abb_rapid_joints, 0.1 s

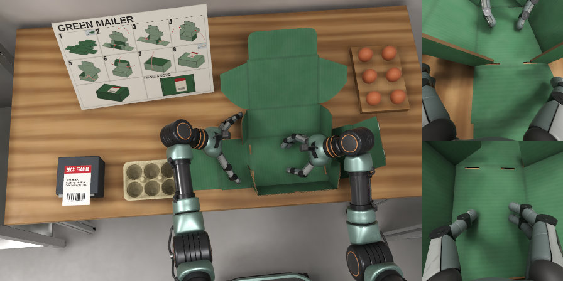R joints 29 -7 84 32 -104 12, 571 -45 23, 8 62 -78, 100 -1 9, 56, tips 0 -37 146, 12 35 146, -12 36 146. L joints 44 4 51 55 -100 -1, 614 95 18, -7 -78 -62, -99 10 -1, 126, tips 0 102 126, 12 -102 129, -12 -101 129. Torso joints 620. Base. Camera 257 220 1322, 29 -3 -96, -10 -100 0
T_ROB_R: MoveAbsJ [29.3,-7.2,84.4,32.4,-103.7,12.4], vmax, fine, tool0;
T_ROB_R: g_MoveTo 55.9;
T_ROB_R: Set_thumb [0.0,-37.1,145.7];
T_ROB_R: Set_index [11.5,35.5,146.4];
T_ROB_R: Set_middle [-11.5,36.2,146.2];
T_ROB_L: MoveAbsJ [44.3,4.2,51.4,55.1,-99.7,-1.2], vmax, fine, tool0;
T_ROB_L: g_MoveTo 126.1;
T_ROB_L: Set_thumb [0.0,101.8,125.7];
T_ROB_L: Set_index [11.5,-102.3,128.8];
T_ROB_L: Set_middle [-11.5,-101.3,129.2];
Set_torso [620.2];
Set_base [0.0,0.0,0.0];

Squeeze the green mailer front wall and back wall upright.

T_ROB_R: MoveAbsJ [28.1,-7.2,84.3,31.2,-102.2,10.5], vmax, fine, tool0;
T_ROB_R: g_MoveTo 55.4;
T_ROB_R: Set_thumb [0.0,-36.3,146.4];
T_ROB_R: Set_index [11.5,35.8,146.4];
T_ROB_R: Set_middle [-11.5,35.6,146.4];
T_ROB_L: MoveAbsJ [45.9,2.1,47.8,53.5,-98.0,-2.3], vmax, fine, tool0;
T_ROB_L: Set_thumb [0.0,102.0,125.5];
T_ROB_L: Set_index [11.5,-102.1,128.9];
T_ROB_L: Set_middle [-11.5,-101.8,128.9];
Set_torso [619.3];
Set_base [0.0,0.1,0.0];
